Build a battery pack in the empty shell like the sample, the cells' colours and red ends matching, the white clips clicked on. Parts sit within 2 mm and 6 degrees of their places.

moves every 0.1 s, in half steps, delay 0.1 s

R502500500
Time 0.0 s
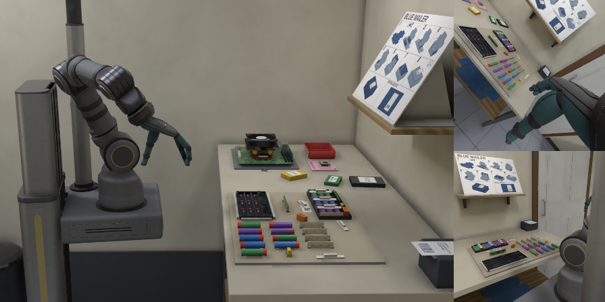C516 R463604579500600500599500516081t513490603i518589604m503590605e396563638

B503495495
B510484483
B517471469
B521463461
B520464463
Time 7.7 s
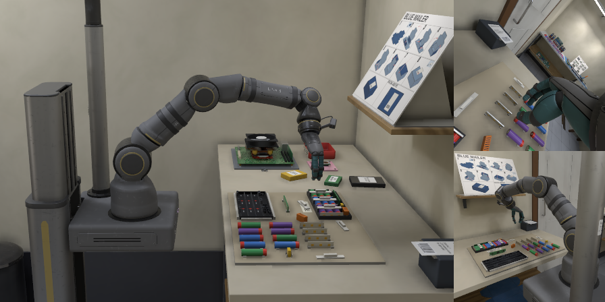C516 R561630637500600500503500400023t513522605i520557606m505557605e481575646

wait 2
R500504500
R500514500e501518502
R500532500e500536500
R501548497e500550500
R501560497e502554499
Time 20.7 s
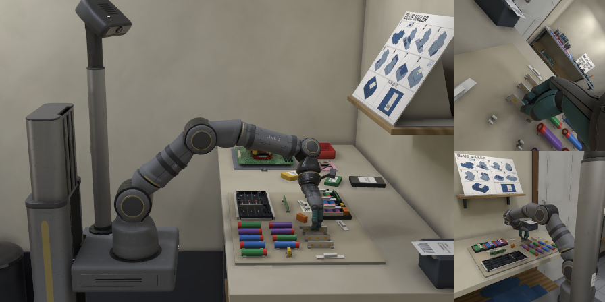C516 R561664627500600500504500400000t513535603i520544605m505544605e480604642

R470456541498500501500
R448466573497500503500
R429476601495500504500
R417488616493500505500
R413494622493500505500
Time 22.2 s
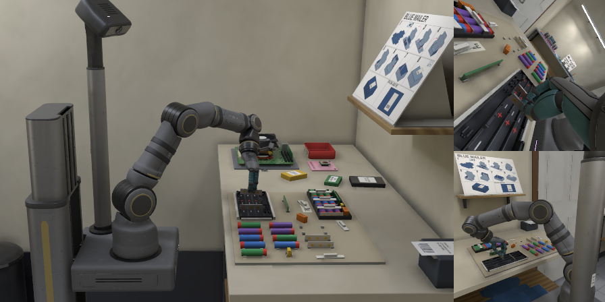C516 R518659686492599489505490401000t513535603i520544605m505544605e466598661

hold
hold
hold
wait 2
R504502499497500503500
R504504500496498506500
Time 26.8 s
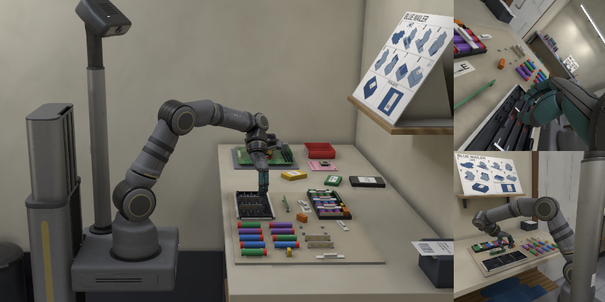C516 R528655671499600490505490401023t513522604i520557605m505557605e464594655

R575498374
R573498375506500498500
R573498375
R575500374506500498500
R574502377506500498500
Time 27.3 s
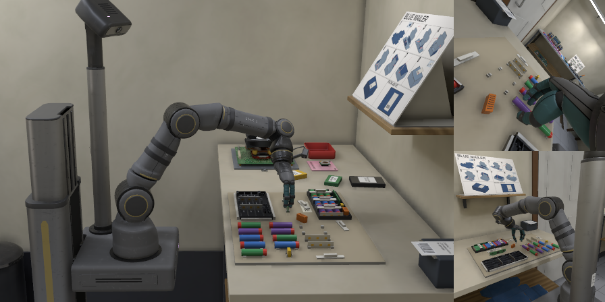C516 R545654643498600495504495400023t513522604i520557605m505557605e468595648

R570508384506502498500
R562514396
R547524421503500497500e538530469
R532528443503500497500
R519522470
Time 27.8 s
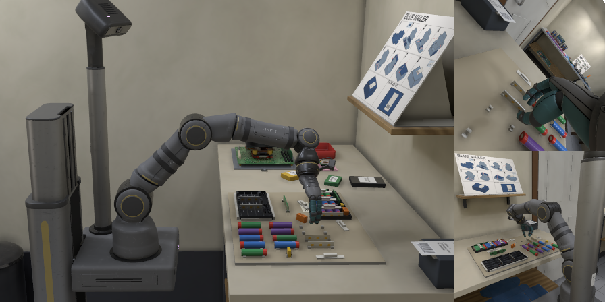C516 R559657619499600498503498400023t513522604i520557605m505557605e478602641

R508512486
hold
hold
hold
R501514502t500502500i500497500m500497500
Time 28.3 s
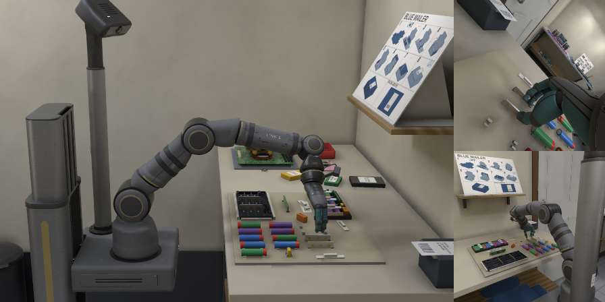C516 R561659615500600499503499400023t513522604i520557605m505557605e480604639

R499530503t500504500i500495500m500495500
R498536501i500495500m500495500
R498532501t500503501i500495500m500495500
R500518500t500503501i500495500m500495500
Rt500503500i500495500m500495500
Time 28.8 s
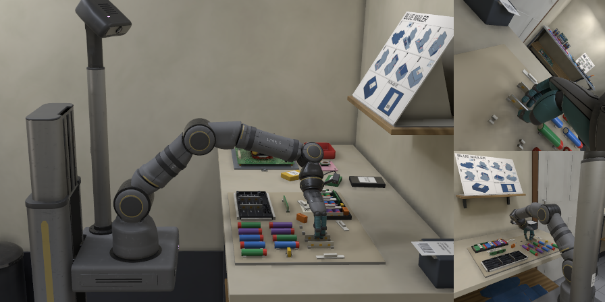C516 R561665616500600499503499400013t513525605i520551605m505551605e480604639

Rt500506500i500494500m500495500
Rt500506500i500494500m500495500
Ri500494500m500495500
Rt500506500m500495500
Rt500502499i499497499m500499499
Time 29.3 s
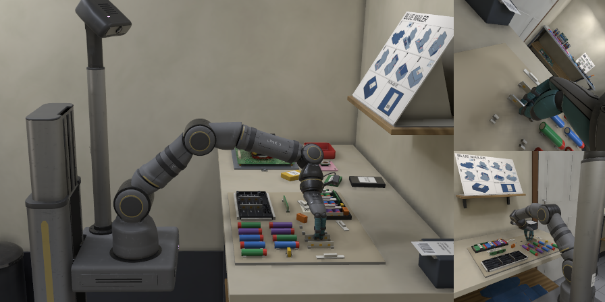C516 R561666616500600499503499400001t513531605i521545606m505545606e480604639

Rt501517493i497491496m499493495
Rt504530483i495485492m498486490
Rt506538475i494480489m498481488
R500492500t506536477
R500484500i493479489
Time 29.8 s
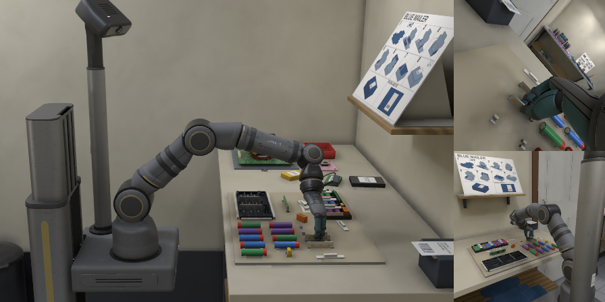C516 R561666615500600499503499400000t513535604i520544606m506544605e480604639

R500470500
R497460503
R491456521501500502500
R477456543500500504500
R461466579498500505500
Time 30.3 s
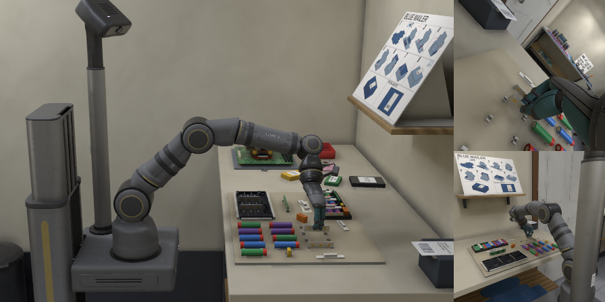C516 R560659618500600500503500400000t513534604i521543606m505543605e479603639

R445476606496500508500
R438488626496500508500
R434494631495500508500
R434498631495498508500
R433500630495498508500
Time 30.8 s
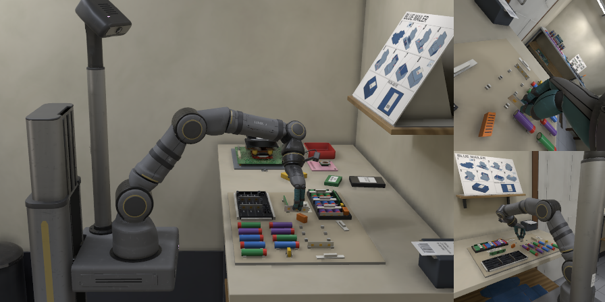C516 R548655642495600496504496400000t513534604i521543606m505543605e473598647

R435500629496500508500
R434500631496500508500
R436500631496500508500
R433500630497500510500e506520545
R435502629497500510500e510526550
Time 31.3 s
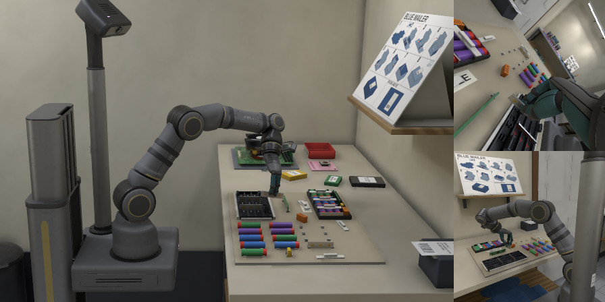C516 R533655672490599493505493400000t513534604i521543606m505543605e470599656

R436504626496500508500e510532556
R444508613496500508500e505536560
R450512595496500508500e487536573
R460518577498500507500e471534577
R469524561e471532566
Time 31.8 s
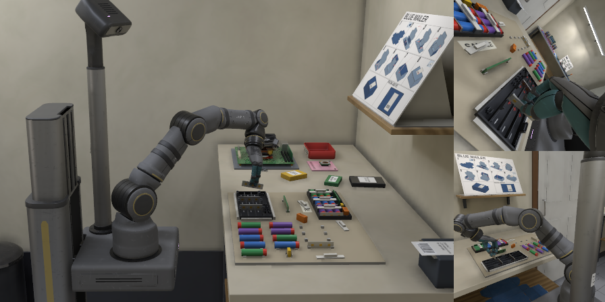C516 R520656697483598489505490401000t513534604i521543606m505543605e471605669

R479526542499498503500e484526542
Re495514521
hold
hold
R501500497
hold
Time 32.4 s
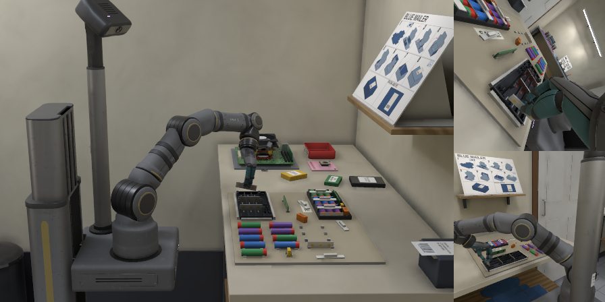C516 R516660704482598488506489401000t513534604i521543606m505543605e467610679

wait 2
R501502497504504499500
R501504497506506500500
R503506497506506500500
R501508497
R503506501
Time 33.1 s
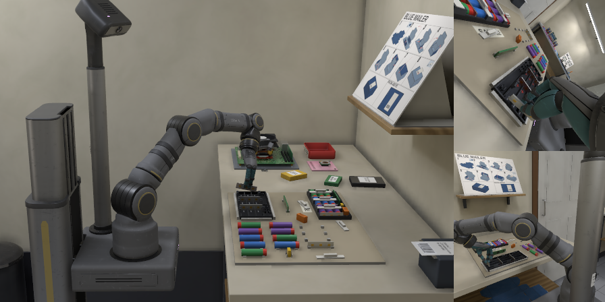C516 R516661704482598492503492400000t513534604i521543606m505543605e467610678

R501502504
R504500505501500497500
R507500502500500494500
R507502497500500489500
R505504496501500485500
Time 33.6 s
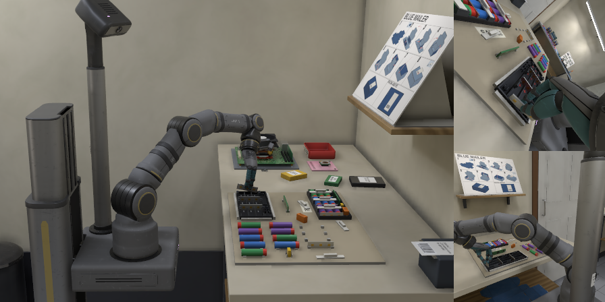C516 R517662705485599492503492400000t513534604i521543606m505543605e467610678

R502506495501500485500
R500506496501498487500
R499506498500498489500
R499506498500500489500
R497506497500500487500
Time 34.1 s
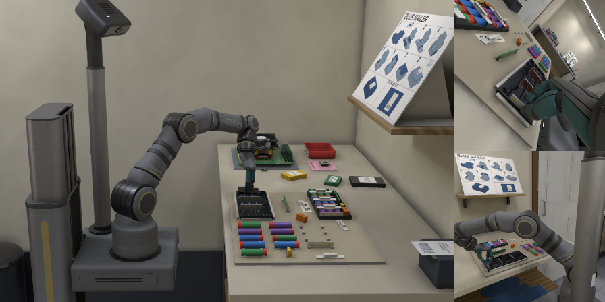C516 R517664705494600492503492400000t513534604i521543606m505544605e464607677

R497502497501500487500
hold
hold
hold
Rt504529483i495483491m498485490
Rt501512495i498493497m499494497
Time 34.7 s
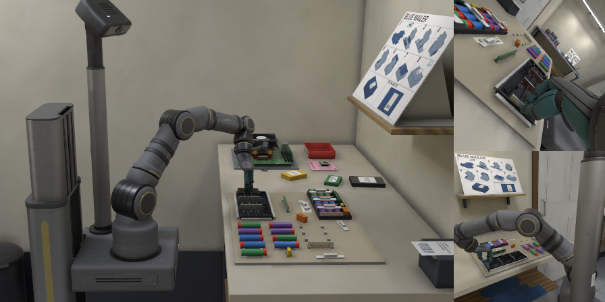C516 R517664704501600493502493400000t513534604i521543606m505543605e462605677

Rt500499500i500501500m500501500
Rt500499500
Rt500499500i500502500m500502500
Rt500499500i500502500m500502500
Rt500496500i500506500m500505500
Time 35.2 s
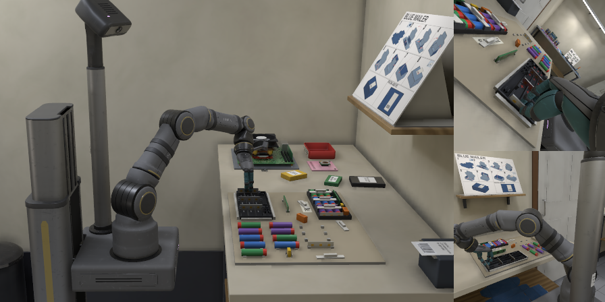C516 R517664704501600493502493400001t513531604i521545606m505545606e462605677

Rt500489500i500512500m500510500
Rm500510500
Rt500493500
hold
hold
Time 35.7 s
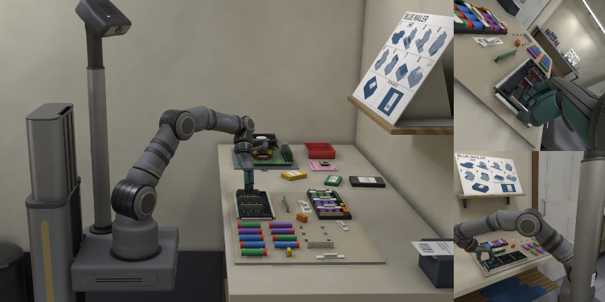C516 R517664704501600493502493400022t512522604i521557606m505556605e462605677

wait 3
R499496498
R499494498
R499484498
R503474497
R509462479
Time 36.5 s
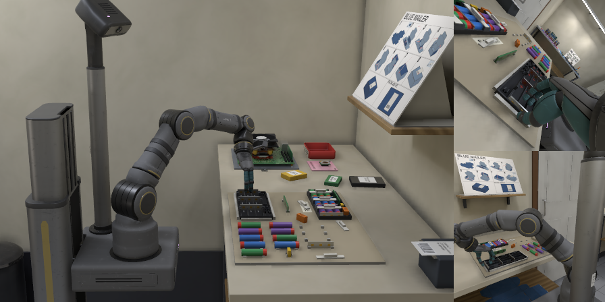C516 R517663704501600493502493400024t513521604i521558606m505557606e462605676

R520456456
R535460421502500499500
R548470393
R556484375502500499500
R557494368503500501500
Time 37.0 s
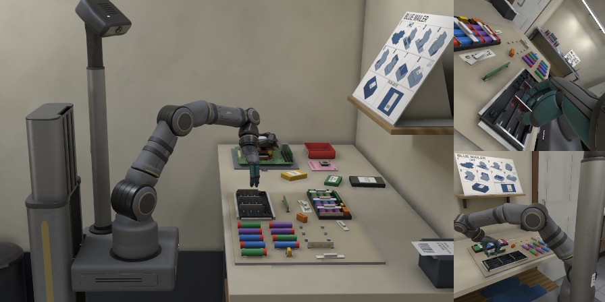C516 R522655693501600494502494400024t513521604i521558606m505557606e461600670

R557498368
R559498365503500501500
R559498367
R559500367504500499500
R557500368
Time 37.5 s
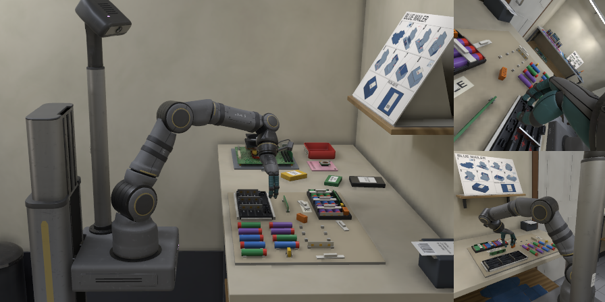C516 R537655661500600496502496400024t513521604i521558606m505557606e463595658

R557500366502500499500
R557500366502498499500
R559500367
R559500367502500499500
R558502370502500499500
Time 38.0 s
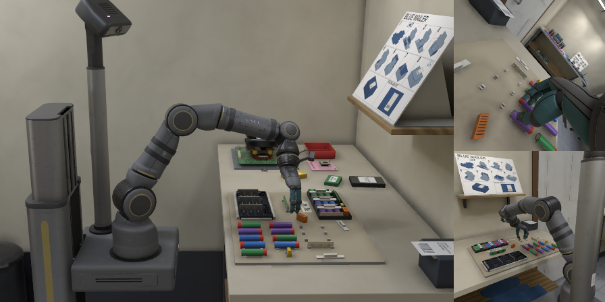C516 R548655635500600498503498400024t513521604i521558606m505557606e468596652

R554506375502500499500
R550514388502498499500
R537524411502500499500
R528530436502500499500
R515524467
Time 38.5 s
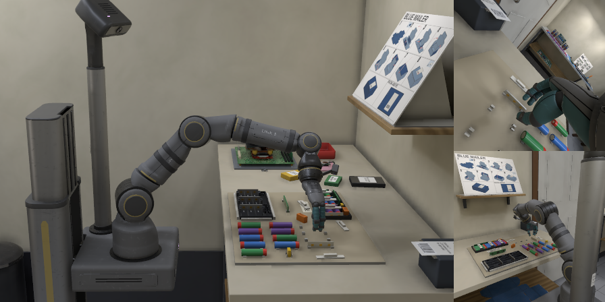C516 R560657608500600500503500400024t513521604i521558606m505557606e479603645

hold
hold
hold
hold
hold
R500514500t500503500i499495500m500497500
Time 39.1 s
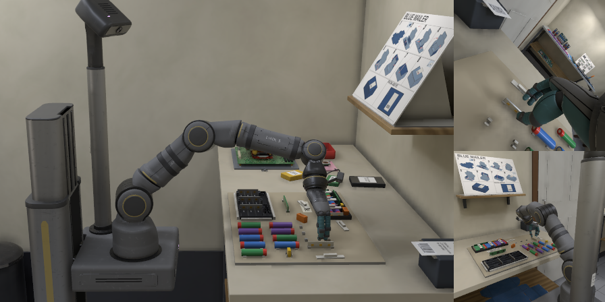C516 R562660604500600500503500400024t513521604i521558606m505557606e481605643

R500526500500498500500t500505500i499493500m500494500
R500532500t500505500i500493499
R500526500t500504500i500493499m500494499
R500516500t500504500i500493500m500494500
Rt500504500i500495500m500495500
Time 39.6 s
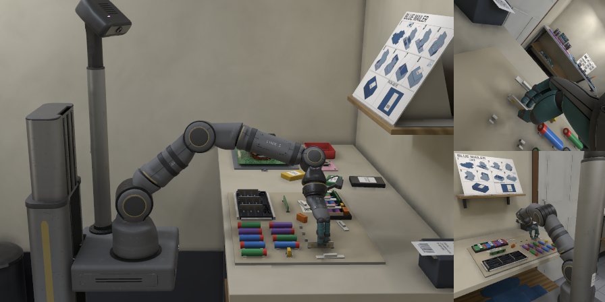C516 R562665604500600500504500400011t513526604i520549605m505550605e481605644

Rt500504500i500494500m500495500
Rt500505500i500495500m500494500
Rt500505500
Rt500505500i499499499m500499500
Rt501508497i498494498m500496497
